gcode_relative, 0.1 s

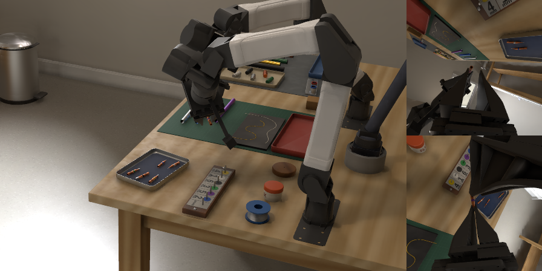R 375 166 136, 4 56 -83, 67 60 44, 4. L 362 203 135, 28 -72 -63, 80 54 -26, 24. Camera -92 1586 811, 28 -85 -44, -94 -34 5

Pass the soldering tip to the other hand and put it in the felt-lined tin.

T1 G91 G1 X1.6 Y0.5 Z0.3 A0.1 B-0.3 C-0.3 S0.0
T2 G91 G1 X-1.5 Y-1.8 Z0.5 A-0.6 B0.5 C-0.1 S10.6
